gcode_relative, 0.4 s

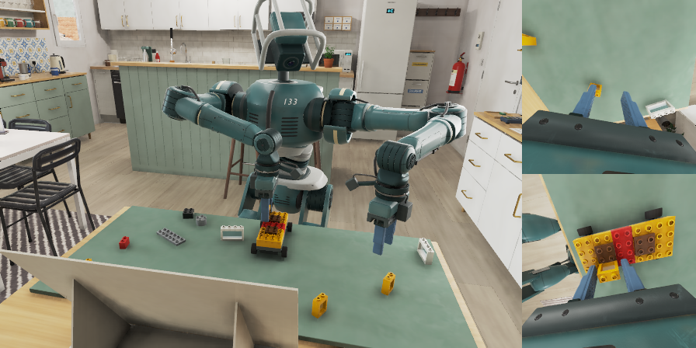R 379 91 83, 0 0 -100, 97 23 0, 43. L 451 409 109, -1 1 -100, -95 30 1, 46. Base. Camera 1196 424 546, -86 -37 -36, -40 92 1

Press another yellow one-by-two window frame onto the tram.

T1 G91 G1 X0.0 Y-0.2 Z28.2
T2 G91 G1 X23.2 Y14.4 Z-5.7
